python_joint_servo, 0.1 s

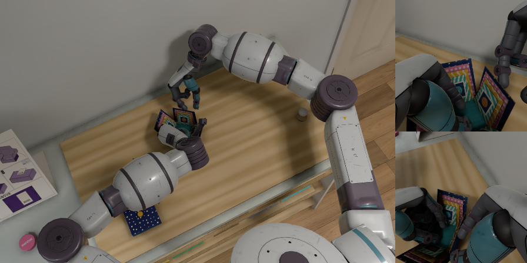R joints 128 27 -86 66 119 -82 -3, 824 -38 104, -57 4 -82, 53 78 -33, 11, tips 21 35 153, 23 79 155, 9 55 93. L joints 132 37 -102 118 44 -84 144, 777 30 39, 36 -37 -85, -70 -71 1, 8, tips 22 -36 154, 24 -74 155, 8 -55 93. Torso joints 288. Base. Camera 124 154 1342, 43 -12 -90, -44 -89 -9
right.servo_j([2.233, 0.474, -1.505, 1.150, 2.070, -1.436, -0.053])
right.gripper.move(0.011)
right.move_thumb(0.021, 0.035, 0.153)
right.move_index(0.023, 0.079, 0.155)
right.move_middle(0.009, 0.055, 0.093)
left.servo_j([2.299, 0.638, -1.775, 2.061, 0.765, -1.475, 2.505])
left.gripper.move(0.008)
left.move_thumb(0.022, -0.036, 0.154)
left.move_index(0.024, -0.074, 0.155)
left.move_middle(0.008, -0.055, 0.093)
torso.move(0.288)
base.move(0.000, 0.000, 0.000)

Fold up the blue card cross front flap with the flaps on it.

right.servo_j([2.183, 0.503, -1.470, 1.191, 2.105, -1.377, -0.032])
right.gripper.move(0.004)
right.move_thumb(0.021, 0.041, 0.153)
right.move_index(0.023, 0.075, 0.155)
right.move_middle(0.009, 0.054, 0.093)
left.servo_j([2.290, 0.627, -1.790, 2.051, 0.745, -1.480, 2.510])
left.gripper.move(0.000)
left.move_thumb(0.015, -0.041, 0.152)
left.move_index(0.024, -0.075, 0.155)
